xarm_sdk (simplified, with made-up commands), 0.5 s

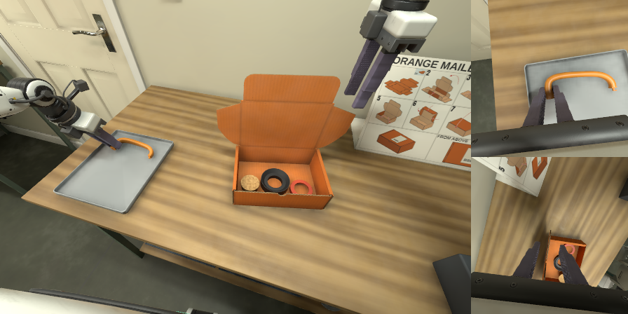R 586 -203 1052, 0 0 -100, -100 -10 0, 44. L 555 497 823, 33 -8 -94, -14 -99 3, 19. Base. Head 9 49. Camera 147 12 1296, 65 10 -75, 15 -99 0
right.set_servo_cartesian([585.6, -203.2, 1052.4, -179.8, 0.0, -84.4])
right.set_gripper_position(293)
left.set_servo_cartesian([554.8, 497.4, 822.7, 178.0, -19.8, -7.4])
left.set_gripper_position(125)
base.move(0.0, 0.0, 0.0)
head.move(8.5, 48.7)

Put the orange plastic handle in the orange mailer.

left.set_servo_cartesian([548.5, 483.0, 862.9, 178.0, -19.8, -6.4])
left.set_gripper_position(84)
base.move(-0.1, 0.0, 0.0)
